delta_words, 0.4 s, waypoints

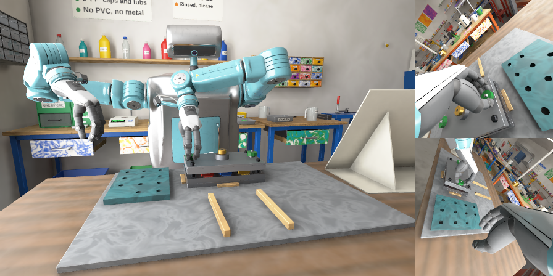R -303 101 559, 0 100 0, 87 0 -50, 34, tips 15 22 124, 23 71 125, 6 71 125. L -50 167 612, 0 100 0, -36 0 93, 19, tips 16 -29 124, 24 -63 125, 6 -65 125. Base. Camera 1136, 0 19 98, 100 0 0

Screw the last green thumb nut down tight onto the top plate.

R right 0t500500500i501501501m500500500 L right 1 near 1 cw 34 close 15t503468486i497515494m500515494 B500500500
